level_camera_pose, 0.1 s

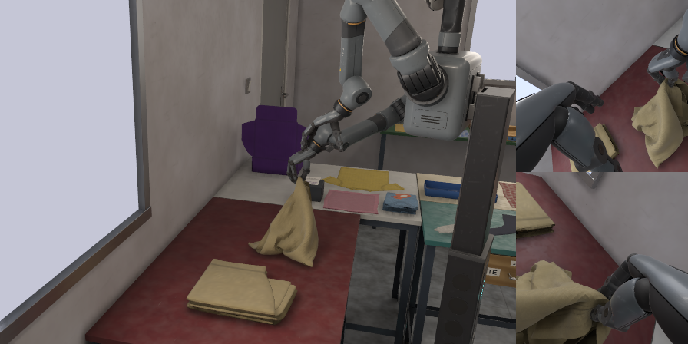R 175 668 1899, 0 100 0, -100 0 -7, 1, tips 16 34 124, 24 51 125, 6 54 126, -13 47 121. L 233 463 1675, 1 100 -1, 92 -1 -39, 96, tips 17 13 122, 29 -106 123, 6 -107 125, -18 -107 121. Base. Camera 911, 1 32 95, 100 -3 0
R544667725500600500400500493001t500500500i500500500m500500500r500500500 L558616669501600499592499461096t500500500i500500500m500500500r500500500 B500500500

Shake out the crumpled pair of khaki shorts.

R544667725500600500400500493000t504534484i498479490m500487493r499500500
